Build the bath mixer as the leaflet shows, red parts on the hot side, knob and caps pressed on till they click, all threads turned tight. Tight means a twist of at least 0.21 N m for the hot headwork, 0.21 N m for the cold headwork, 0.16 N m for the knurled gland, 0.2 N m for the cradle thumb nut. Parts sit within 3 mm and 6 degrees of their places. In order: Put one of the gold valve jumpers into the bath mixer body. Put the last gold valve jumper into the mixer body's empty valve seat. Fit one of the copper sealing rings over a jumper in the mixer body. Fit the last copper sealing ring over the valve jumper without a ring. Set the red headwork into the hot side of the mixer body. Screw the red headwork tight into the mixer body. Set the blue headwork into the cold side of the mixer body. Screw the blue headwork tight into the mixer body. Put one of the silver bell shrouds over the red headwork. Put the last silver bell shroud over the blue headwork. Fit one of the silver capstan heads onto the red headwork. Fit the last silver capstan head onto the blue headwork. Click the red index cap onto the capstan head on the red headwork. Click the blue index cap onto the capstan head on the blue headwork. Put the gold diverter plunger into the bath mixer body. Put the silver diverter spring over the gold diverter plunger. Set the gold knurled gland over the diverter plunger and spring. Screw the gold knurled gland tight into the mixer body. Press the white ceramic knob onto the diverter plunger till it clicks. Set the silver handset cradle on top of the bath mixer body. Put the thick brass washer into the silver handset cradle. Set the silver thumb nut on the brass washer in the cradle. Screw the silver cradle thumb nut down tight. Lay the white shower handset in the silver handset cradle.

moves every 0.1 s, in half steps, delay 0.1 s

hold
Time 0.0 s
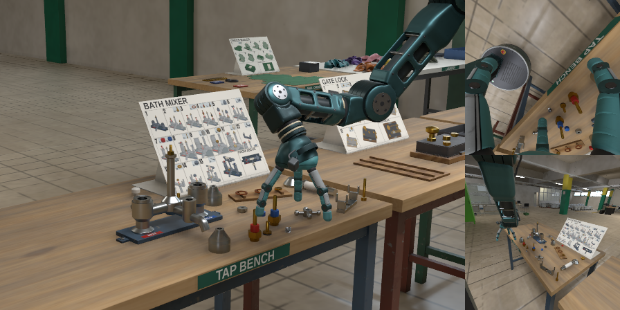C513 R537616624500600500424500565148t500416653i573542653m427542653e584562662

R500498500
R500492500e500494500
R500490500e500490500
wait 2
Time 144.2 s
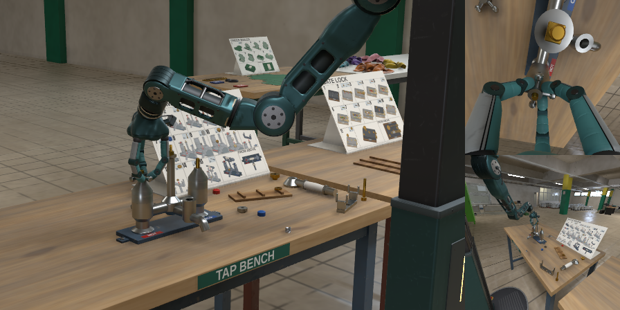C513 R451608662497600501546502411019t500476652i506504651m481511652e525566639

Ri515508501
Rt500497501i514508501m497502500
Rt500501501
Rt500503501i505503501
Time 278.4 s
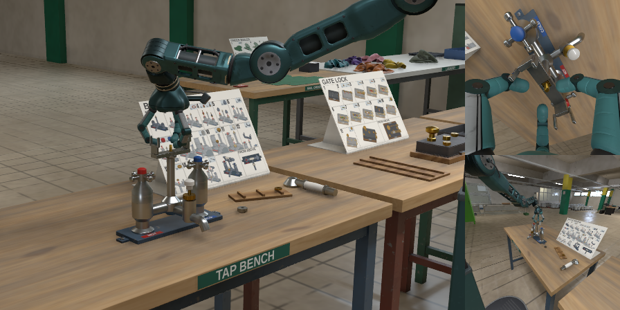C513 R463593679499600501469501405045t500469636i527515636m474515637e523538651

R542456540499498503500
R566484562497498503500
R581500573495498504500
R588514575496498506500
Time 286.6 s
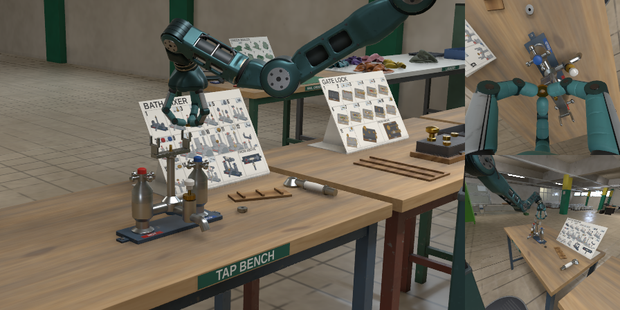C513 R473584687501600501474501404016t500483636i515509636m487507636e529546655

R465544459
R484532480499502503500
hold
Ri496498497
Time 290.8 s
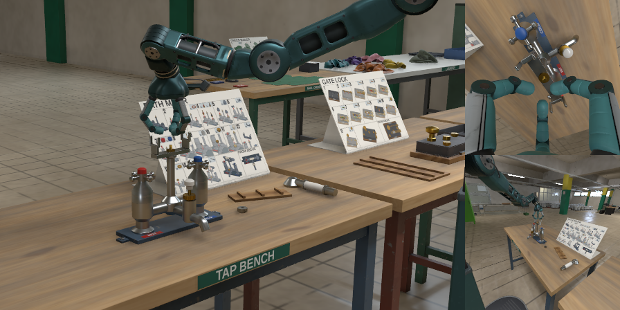C513 R463586678500600500472500404027t500478636i519511636m482511636e523538651

R483494525
hold
R500500500
hold
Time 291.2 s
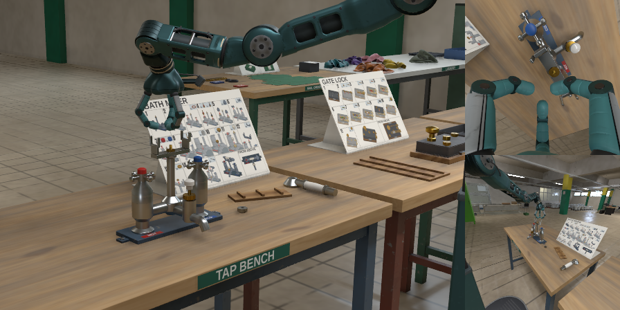C513 R460585683500600500469500405028t500478636i519511636m481511636e519529654

Rt500500501i501500501m499500501
Rt500493507i507504507m493504507
Rt500478514i523513516m477513516
Rt500458517i538522517m462522517
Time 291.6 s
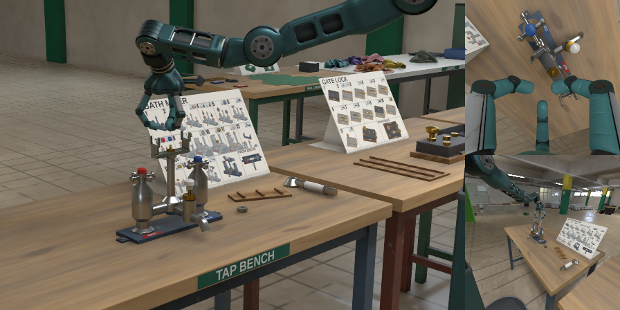C513 R460585682500600500469500405035t500474640i522513640m478513640e520530654

Rt500451510i545526509m454526509
Rt500463503i532518502m468518502
Rt500477498i520511498m480511498
Ri508505498
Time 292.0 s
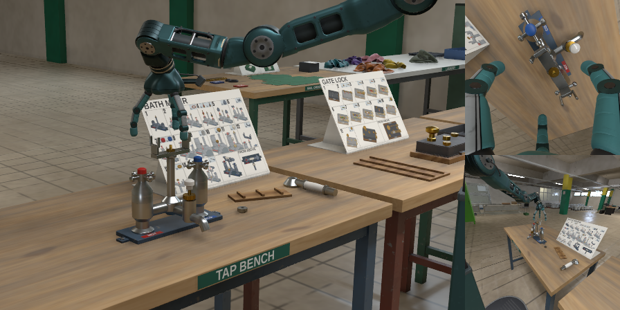C513 R460585682500600500469500405139t500423654i567539654m432539654e520530654

Rt500495499
R501500504500502500500t500504500i498499500m502499500
R503496520499510503500t500513500i493496500m508496500
R505492539498520507500t500514500i490494500m510494500
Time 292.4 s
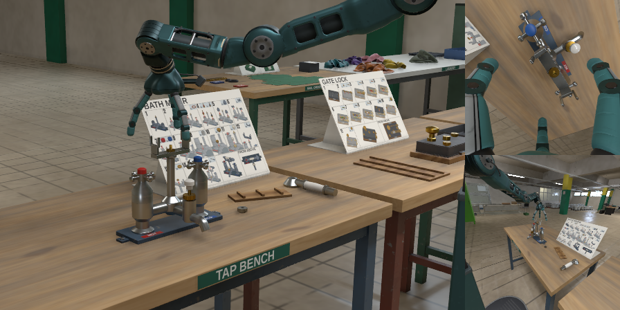C513 R460585683500600500468500405148t500419653i571541653m429541653e520530654

R506494549496528512500i491495499m509495499
R504500547495532515500t500505499i491495499m508495499
R503504544495536517500t500503500i490494500m509495500
R501508538493536517500t500504500i489494500m510494500
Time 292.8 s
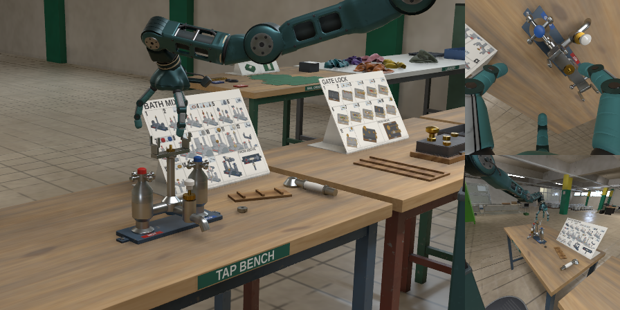C513 R461584693491600498450494414120t500432652i559534652m440534653e521529660

R501514532493536517500t500505500i489494500m510494500
R499514528493534517500t500507500i490494500m510494500
R499514528493534515500t500508500i489494500m510494500
R499516528493536515500t500508500i489494500m510494500
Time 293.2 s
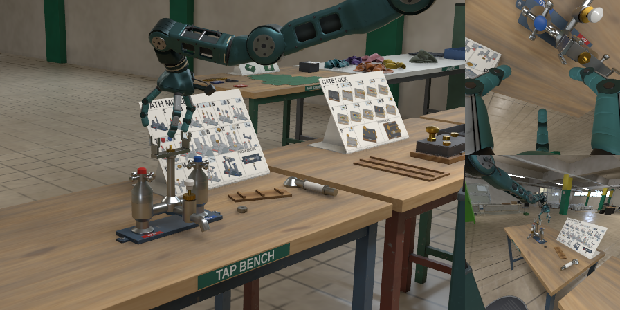C513 R460586699478597497431482430098t500438653i547527652m452528653e523530665

R501518527493536515500t500508500i490494500m510494500
R502518523493536515500t500508500i490494500m510494500
R504518524495536515500t500508500i490494500m510494500
R504518522494536513500t500511500i490494500m511494500
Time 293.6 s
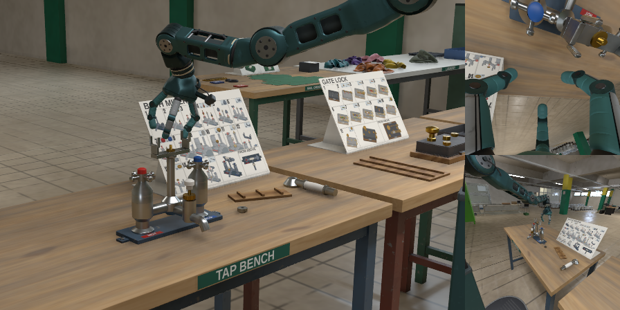C513 R460590705467594500418471452073t500448653i535520652m464521653e525531670

R506518523492536513500t500512500i490494500m511494500
R506518523492538513500t500512500i496497500m505497500
R508520523491538512500t500512500i496498500m505497500
R510518522493536511500t500512500
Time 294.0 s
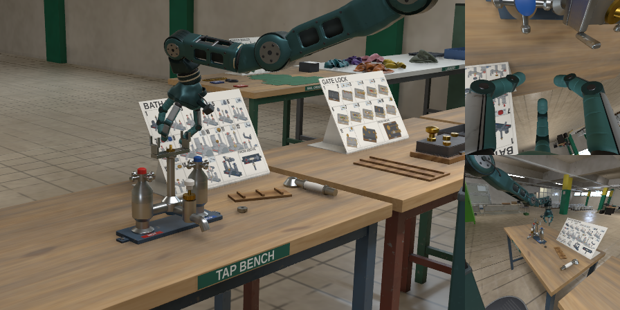C513 R461594710459591505411461477049t500462653i526515653m474515653e528534673

R512520521493536509500t500507498i488493496m512493496
R514520521491538510500t500502500i499500500m501499500
R514518521491538510500t500504499i496498499m504498499
R516520520493538509500t500502501i505503502m495503502
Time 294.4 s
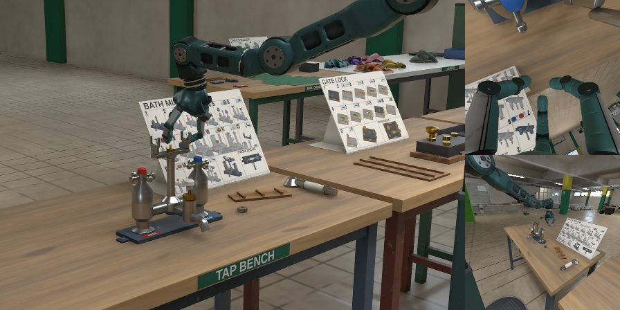C513 R463598714455588512411454504034t500470652i520511651m480512651e531537676

R516520520492538507500
R517520517489536506500m497502501
R519518517489536506500
R522520515491538505500
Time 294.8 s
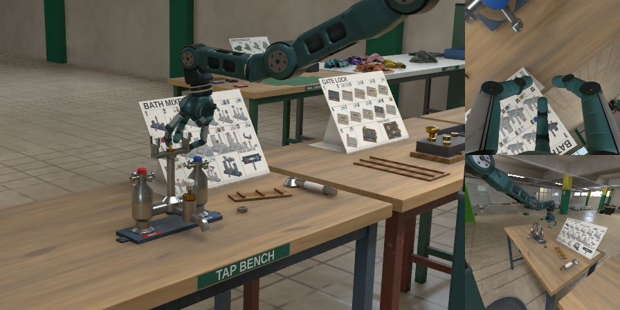C513 R467602719454587519419451531038t500473653i523514653m476514653e534540678

R522520515491538503500
R524520515489538504500
R525520512489538504500
R527522510488538502500
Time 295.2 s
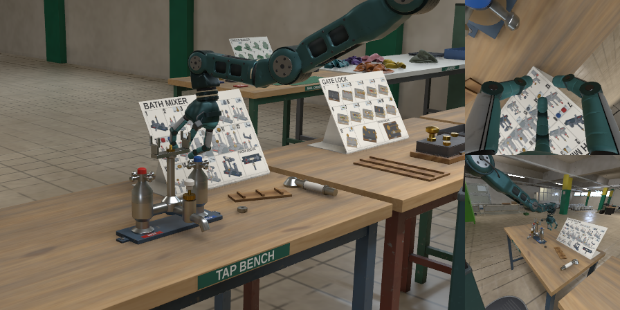C513 R472606722458587525432452556038t500473653i524514653m476514653e538543680

R525520510488538502500
R528522507487536500500
R529522505487536500500
R529522503487538500500
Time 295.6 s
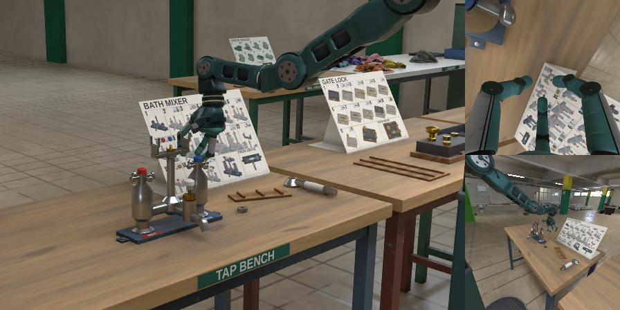C513 R478611724465589528451457576038t500473653i524514653m476514653e541546681

R530524500487538500500
R530522500485536499500
R533524497484536497500
R532524495484536497500
